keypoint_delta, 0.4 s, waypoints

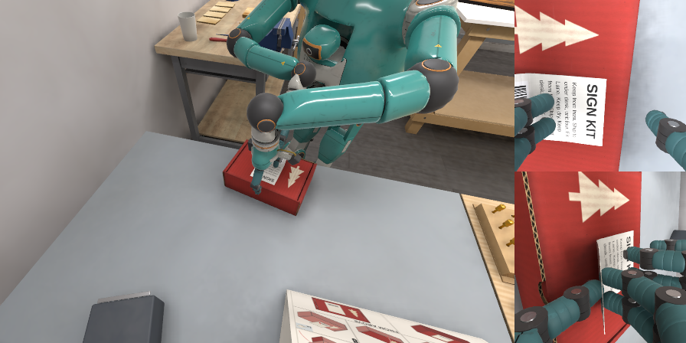R 69 506 494, -32 67 -67, -29 -74 -60, 0, tips 0 -6 145, 12 8 146, -12 8 146. L 34 506 399, 5 99 14, -42 15 -89, 79, tips 0 49 146, 12 -47 147, -12 -47 147. Base. Camera 607, 2 78 63, 100 -2 0

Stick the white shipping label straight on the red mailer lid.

R500501500500499500500499500t500506497i500494497m500493497 L500510504503499504497501496t500499500i500501500m500500500 B500500500
